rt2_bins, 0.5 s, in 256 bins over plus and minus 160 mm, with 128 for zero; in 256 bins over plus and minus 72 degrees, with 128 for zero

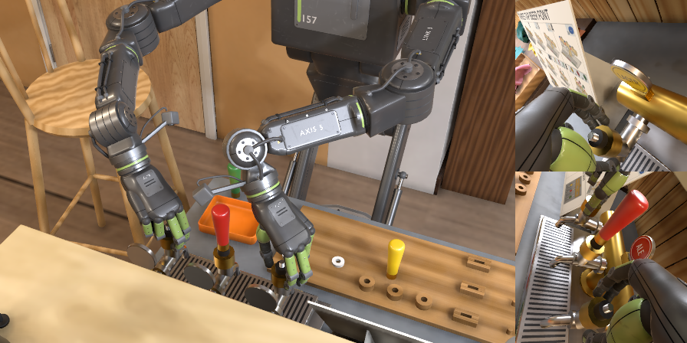R 626 -110 155, 0 0 -100, 42 91 0, 41, tips 15 19 124, 24 74 125, 6 75 125, -10 39 63, -22 39 56. L 627 109 155, 0 0 -100, -42 -91 0, 41, tips 15 -19 124, 24 -75 125, 6 -75 125, -10 -40 64, -22 -40 56. Base. Camera 1284 385 985, -69 -33 -65, -42 91 -2

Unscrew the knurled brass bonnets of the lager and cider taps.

0 128 130 128 128 128 128 149 128 128 128 128 128 128 128 128 128 128 128 130 128 128 130 128 129 128 128 128 128 148 128 128 128 128 128 128 128 128 128 128 128 128 129 129 131 128 128 128
